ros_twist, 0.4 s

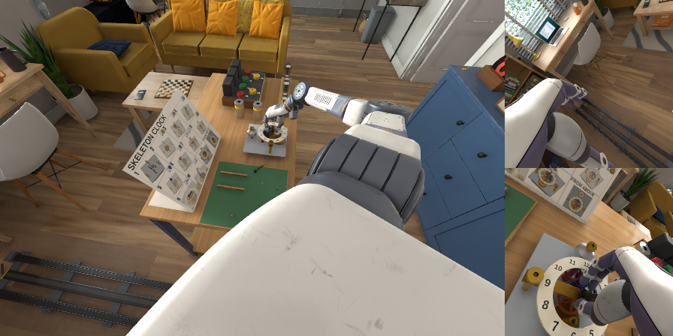R 433 -634 104, 0 1 -100, 95 32 0, 19, tips 15 30 124, 24 64 126, 7 64 125, -10 41 64, -21 40 57. L 539 151 493, 0 0 -100, -100 0 0, 96, tips 15 12 123, 21 -106 124, 4 -106 125, -13 -107 122, -28 -104 102. Base. Head -52 55. Camera 95 -57 737, 36 -45 -82, -78 -62 0

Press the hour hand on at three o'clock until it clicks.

right_twist: {linear: {x: -0.022, y: 0.000, z: 0.041}, angular: {x: -0.02, y: -0.01, z: 0.00}}
right_gripper: {position: 0.019}
right_thumb: {thumb_x: 0.000, thumb_y: 0.000, thumb_z: 0.000}
right_index: {index_x: 0.000, index_y: 0.000, index_z: 0.000}
right_middle: {middle_x: 0.000, middle_y: 0.000, middle_z: 0.000}
right_ring: {ring_x: 0.000, ring_y: 0.000, ring_z: 0.006}
right_little: {little_x: 0.000, little_y: -0.002, little_z: 0.002}
left_twist: {linear: {x: 0.000, y: 0.000, z: 0.000}, angular: {x: 0.00, y: 0.00, z: 0.00}}
left_gripper: {position: 0.096}
left_thumb: {thumb_x: 0.000, thumb_y: 0.000, thumb_z: 0.000}
left_index: {index_x: 0.000, index_y: 0.000, index_z: 0.000}
left_middle: {middle_x: 0.000, middle_y: 0.000, middle_z: 0.000}
left_ring: {ring_x: 0.000, ring_y: 0.000, ring_z: 0.000}
left_little: {little_x: 0.000, little_y: 0.000, little_z: 0.000}
cmd_vel: {linear: {x: 0.000, y: 0.000}, angular: {z: 0.000}}
head: {pan: 0.00, tilt: 0.00}
